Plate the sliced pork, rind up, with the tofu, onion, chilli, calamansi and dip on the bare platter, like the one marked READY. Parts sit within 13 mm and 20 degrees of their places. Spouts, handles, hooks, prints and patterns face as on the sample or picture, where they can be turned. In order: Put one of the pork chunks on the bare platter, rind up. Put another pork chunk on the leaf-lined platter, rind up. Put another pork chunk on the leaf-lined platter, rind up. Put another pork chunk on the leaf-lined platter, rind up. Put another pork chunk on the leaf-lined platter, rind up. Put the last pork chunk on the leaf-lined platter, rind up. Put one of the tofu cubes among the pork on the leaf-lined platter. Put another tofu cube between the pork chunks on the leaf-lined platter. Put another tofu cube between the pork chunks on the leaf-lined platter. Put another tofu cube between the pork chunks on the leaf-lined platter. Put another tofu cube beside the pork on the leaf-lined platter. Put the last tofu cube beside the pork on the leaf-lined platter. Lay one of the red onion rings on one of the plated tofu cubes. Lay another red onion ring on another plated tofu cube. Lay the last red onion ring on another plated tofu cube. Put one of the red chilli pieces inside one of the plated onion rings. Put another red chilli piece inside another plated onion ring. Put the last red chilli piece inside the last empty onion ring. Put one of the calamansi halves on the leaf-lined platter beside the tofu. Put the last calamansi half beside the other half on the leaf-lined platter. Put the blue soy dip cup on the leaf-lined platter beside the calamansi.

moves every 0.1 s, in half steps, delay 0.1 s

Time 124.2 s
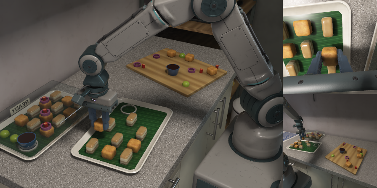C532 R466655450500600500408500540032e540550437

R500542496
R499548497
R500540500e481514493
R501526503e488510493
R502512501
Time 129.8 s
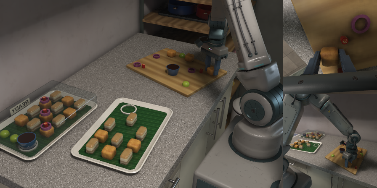C532 R575664556500600500447500585041e561550489

hold
R500500500500500500497
hold
hold
R500500500500500500497
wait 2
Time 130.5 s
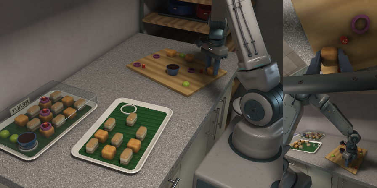C532 R575664557500600500447500585034e561550489

R497480497
R491462490
R469456467500498500497
R447462442500494500496
R430472423500490500508
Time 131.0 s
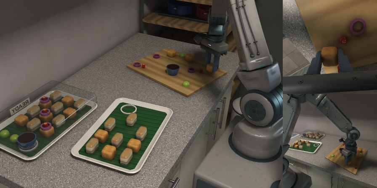C532 R572658554500600500447500585033e563547484

R425482415500486500500e512472426
R425492415498484499508
R422496416498484499500
R425498415500484500500
R425498415500482500500
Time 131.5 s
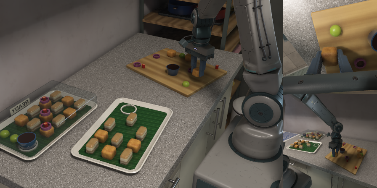C532 R553654533500600500437500578032e566540466

R425498415499482502500
R422500416499484502500
R425500415500484500500
R423500414500484500500
R425500415497482501500
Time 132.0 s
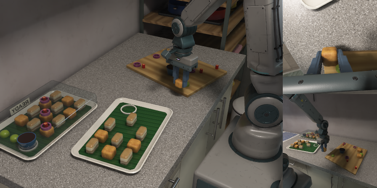C532 R534654511500600501426500567032e572537456

R424500417497482501500
R424498417500484500500
R423500414500484500500
R423500414499484502500
R425500415499484502500e465508474
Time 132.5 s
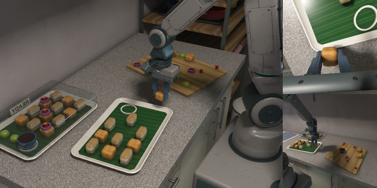C532 R514654489501600501417500555032e569537452

R425500415500484500500
R423502414500484500500
R426502417499486502500
R430504423497488501500
R444504437
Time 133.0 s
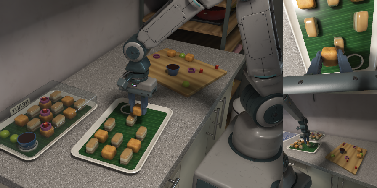C532 R494654467500600501410500543032e559540445

R459506455500496500500
R478504479
R494502493
hold
hold
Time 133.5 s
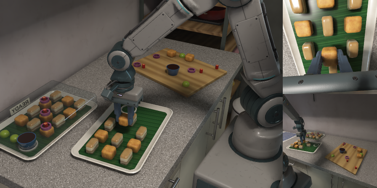C532 R485656457500600500408500540032e553542442

hold
R499512502
R499526502
R499542502
R500548500
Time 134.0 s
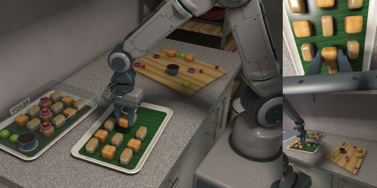C532 R485658457500600500408500540032e551543442

R500540500
R500524500
R500512500
R500506500500500500515
R500502500
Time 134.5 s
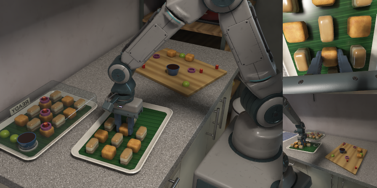C532 R485666457500600500408500540032e546546441

hold
hold
hold
hold
R500480500
R502460505
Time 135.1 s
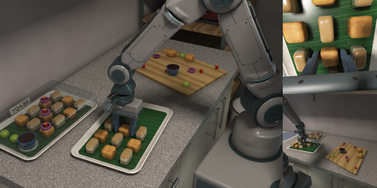C532 R485666457500600500408500540047e546546441

R512446532e540482508
R524448562500502500500e541482517
R531460588500504500500e533486527
R535476600500506500500e521490531
R535488607500508500500
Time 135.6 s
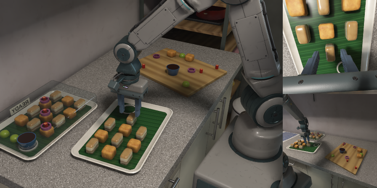C532 R490655470500600500409500542047e554542445

R537494607500510500500
R537496607500510500500
R537498607500510500500
R537500607500510500500
R537500607501510498500
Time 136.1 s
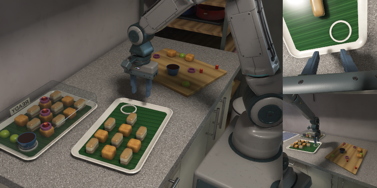C532 R499653498499600500413500549047e555542454

R537500607501510498500e478514537
R537500607500510500500e477516539
R537502607500508500500
R537500607502508501500
R535500607502510501500
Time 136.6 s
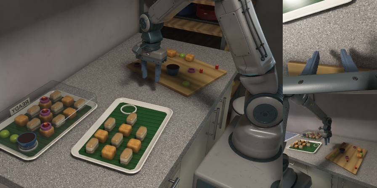C532 R509654526500600499417500556047e550545464

R535500607500510500500
R537500607500510500500
R537500607500510500500e482534561
R537500607501510498500
R535502607503510499500
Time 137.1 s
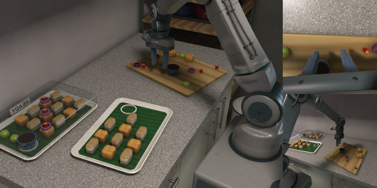C532 R519654554500600499423500563047e546552480

R535502607502510501500
R537500607502508501500
R537502607500510500500
R535504607500510500500e503560578
R536506605500508500500e508566577
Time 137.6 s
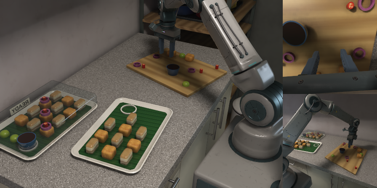C532 R528654582500600499428500570047e546564499

R532506599502506501500e513568575
R527510578
R519510552
R510506525
R503502510
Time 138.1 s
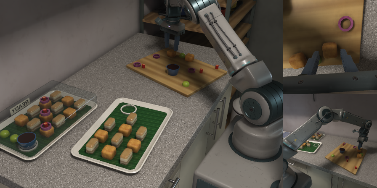C532 R535656601500600500431500572047e549579516

hold
hold
hold
hold
R499510497500496500500
R498522493500492500497
